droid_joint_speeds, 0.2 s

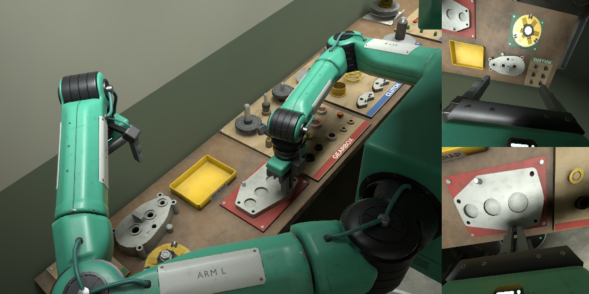R joints 76 19 -91 120 -105 91 -79, 395 4 42, -1 0 -100, 0 -100 0, 8. L joints 95 55 -77 96 -86 106 -139, 598 348 263, 1 -1 -100, 0 100 -1, 110. Torso joints 612. Base. Camera -32 628 880, 54 -51 -67, -75 -66 -10

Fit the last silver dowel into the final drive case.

[-0.04, 0.00, -0.04, -0.02, -0.06, -0.03, -0.01, 1.00, 0.00, 0.00, 0.00, 0.00, 0.00, 0.00, 0.00, 0.00, 0.000, 0.000, 0.000, 0.00]
